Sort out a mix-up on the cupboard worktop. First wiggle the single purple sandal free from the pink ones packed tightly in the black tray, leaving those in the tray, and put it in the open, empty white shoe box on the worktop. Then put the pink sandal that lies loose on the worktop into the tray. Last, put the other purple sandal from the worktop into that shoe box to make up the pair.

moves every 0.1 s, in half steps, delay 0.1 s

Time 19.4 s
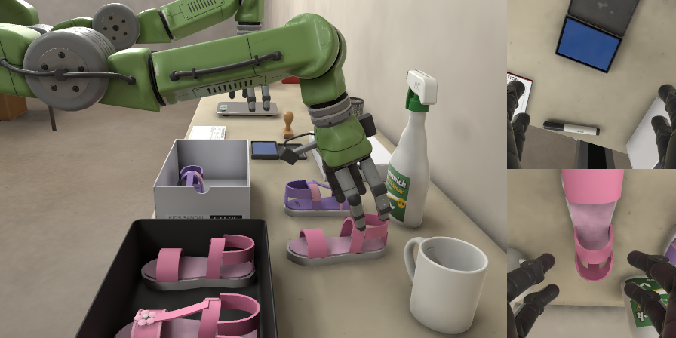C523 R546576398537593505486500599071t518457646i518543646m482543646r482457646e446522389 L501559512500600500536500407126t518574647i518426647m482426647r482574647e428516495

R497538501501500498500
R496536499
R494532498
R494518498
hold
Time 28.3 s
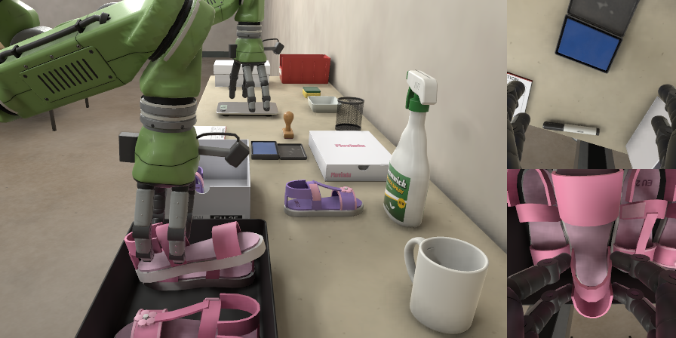C523 R478572363491600501503501400035t518474646i518525645m482525646r482476645e409525375 L501560511500600500536500407126t518574647i518426647m482426647r482574647e428516495

R502558501500500525500
R502548501499500521500
R498534499499500516500
R496522499500500513500r500507499
R496510501
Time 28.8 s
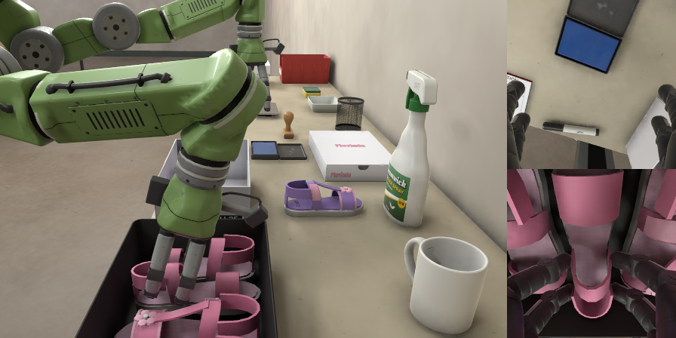C523 R478586363470595501502501400035t518474646i518525645m482525645r482476645e420525375 L501560511500600500536500407126t518574647i518426647m482426647r482574647e428516495

hold
Rr500508498
hold
Rt500503499i500495499m500495499r500506499
R497502501t500501500i500498500m500498500r500502500
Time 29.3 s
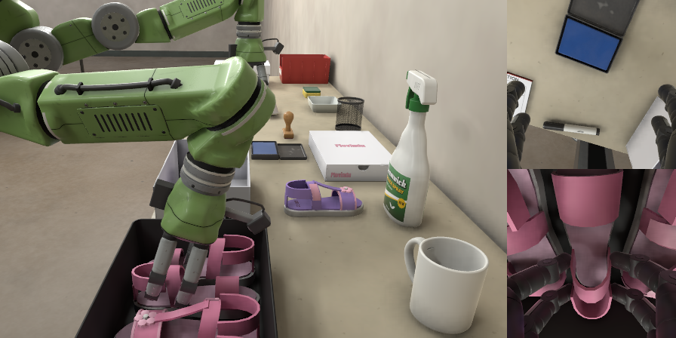C523 R478586363468595501502501400035t518474645i518525645m482524645r482476646e421525374 L501560512500600500536500407126t518574647i518426647m482426647r482574647e428516495

R498498499t500499500i500501500m500501500r500499500
R498498499t500499500i500501500m500501500r500499500
R498498499t500498500i500502500m500502500r500498500
R497496501t500498500i500502500m500502500r500498500
R496492501t500494500i500506500m500507500r500493500
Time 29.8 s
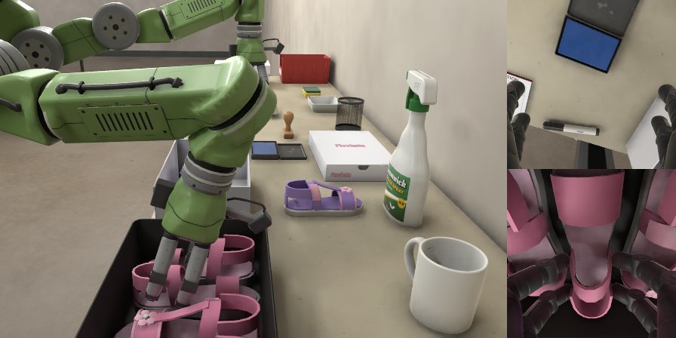C523 R478586363468595501502501400039t518472646i518527645m482526645r482473646e422525374 L501560511500600500536500407126t518574647i518426647m482426647r482574647e428516495

R496470501499500496500t500488501i500513501m500513501r500487501
R497446501499500491500t500485501i500515501m500516501r500484501
R498430506496502482500r500488500
R504424514494508473500
R517440531496518473500i500503500
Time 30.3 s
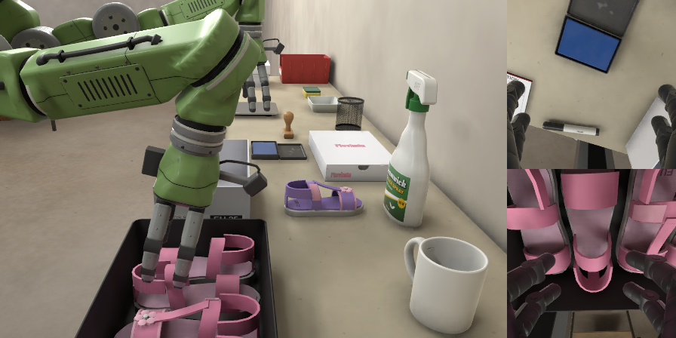C523 R479572365481598499500499400071t518456647i518543646m482543646r482457647e414520376 L501560511500600500536500407126t518574647i518426647m482426647r482574647e428516495

R530462548500528481500
R542482558502534488500
R547492562501536492500
R546496564503536492500e532502519
R542496563503538492500
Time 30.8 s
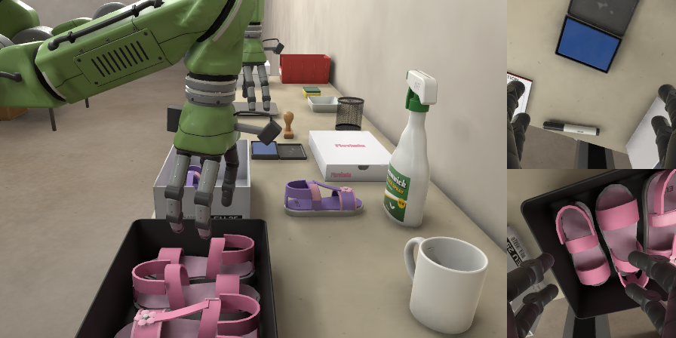C523 R489567379493600502472500404073t518455647i518544646m482544646r482456646e418523380 L501560511500600500536500407126t518574647i518426647m482426647r482574647e428516495

R540496562503538492500e529502520
R542496565505536491500
R544498563505536491500 L496498499
R545498561503538492500
R544498563503538492500
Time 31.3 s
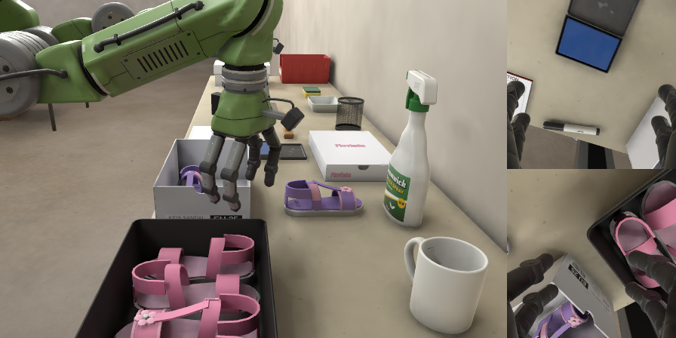C523 R502566396500600506441505419073t518455647i518544646m482544646r482456646e426524386 L501560511500600500536500407126t518574647i518426647m482426647r482574647e428516495

R544498563503538491500
R542498563503536491500
R542496563505536491500
R544496563505538491500
R545496561503538491500
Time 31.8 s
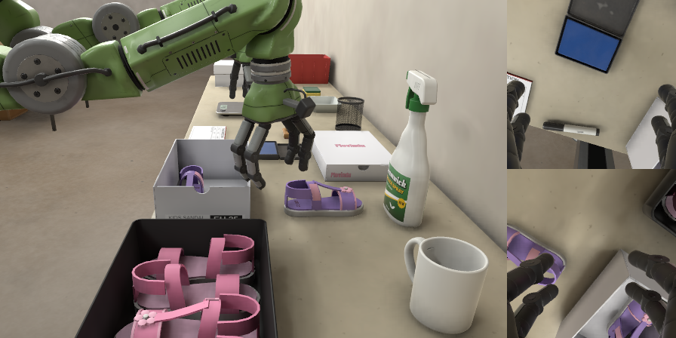C523 R515566414509599507417511445073t518455647i518544646m482544646r482456646e435525394 L501560512500600500536500407126t518574647i518426647m482426647r482574647e428516495

R543498561503536491500
R543502561503536492500
R540512558503536492500
R534520549503536491500
R520534530503528492500
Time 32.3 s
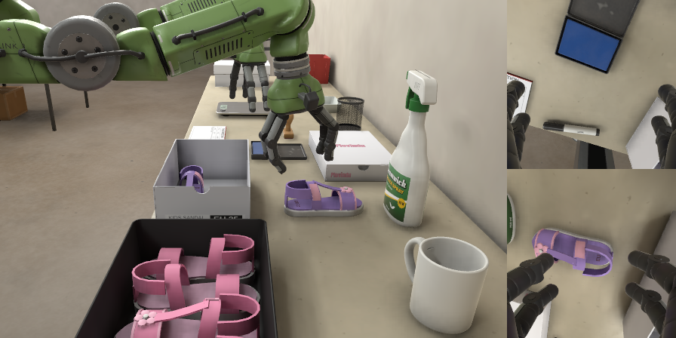C523 R528568432517598504404518480073t518455647i518544646m482544646r482456646e444518406 L501560512500600500536500407126t518574647i518426647m482426647r482574647e428516495

R507540511500516494500
R499528497
R497508495501502496500
hold
R495500496
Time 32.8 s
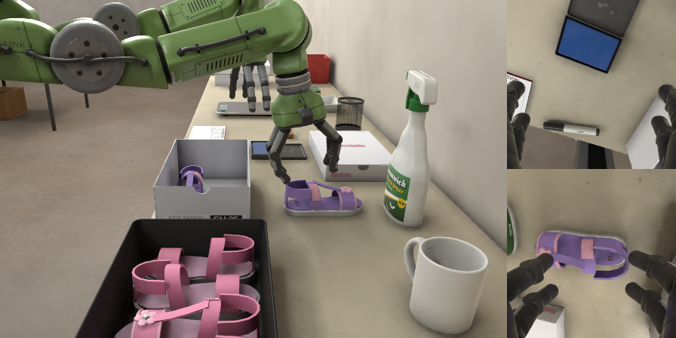C523 R529574434521598503403521488073t518455647i518544646m482544646r482456646e443521407 L501560512500600500536500407126t518574647i518426647m482426647r482574647e428516495

hold
R496502499
R493514502500502500500
R489530502
R489540501500502500500
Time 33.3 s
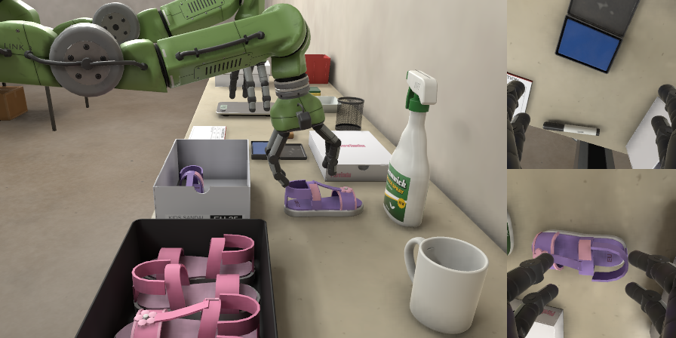C523 R529577434521598503403521488073t518455647i518544646m482544646r482456646e443522407 L501560512500600500536500407126t518574647i518426647m482426647r482574647e428516495

R494542500
R496540499
R497532497
R497518497
hold
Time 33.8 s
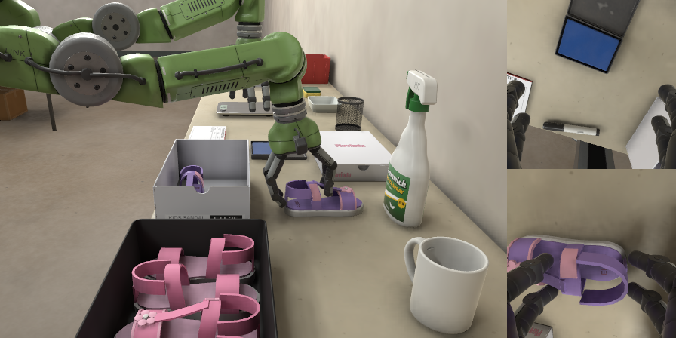C523 R528587435520598502403520489073t518455647i518544646m482544646r482456646e442525408 L501560512500600500536500407126t518574647i518426647m482426647r482574647e428516495

hold
R494498498
Rt501503500i500497500m500497500r500503500
R496496499t501505500i500495500m500495500r500505500
R497494497i500495500m500495500r500505500
Rt500505500i500495500m500495500r500505500
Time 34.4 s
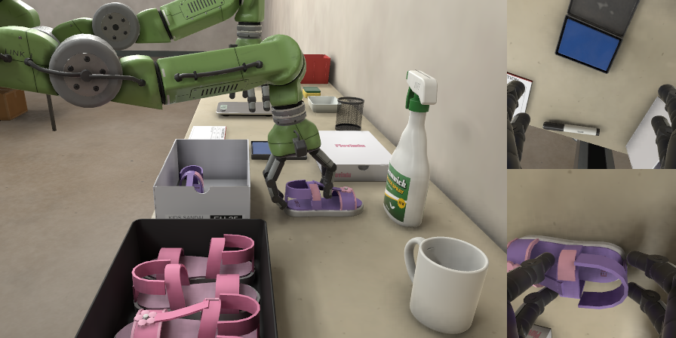C523 R528588435521598502403521489068t519458647i518542646m482542646r482458646e442526408 L501560512500600500536500407126t518574647i518426647m482426647r482574647e428516495

Rt500505500i500495500m500495500r500505500
Rt500505500i500495500m500495500r500505500
Rt500505500i500495500m500495500r500505500
Rt500505500i500495500m500495500r500505500
Rt500505500i500495500m500495500r500505500
